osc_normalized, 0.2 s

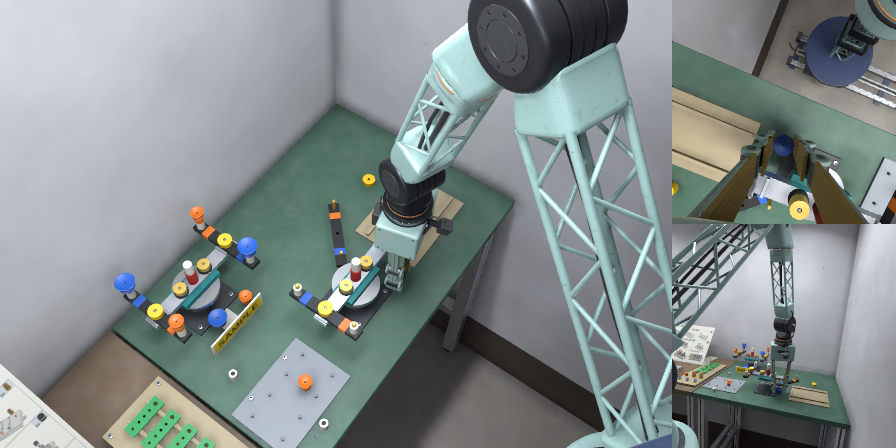R 573 -195 58, 0 0 -100, -26 97 0, 36. Base. Camera 240 432 1312, 34 -43 -84, -80 -60 -1

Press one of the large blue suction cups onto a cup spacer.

[-0.001, 0.000, 0.256, 0.000, 0.000, 0.000, 0.59, 0.000, 0.000, 0.000]
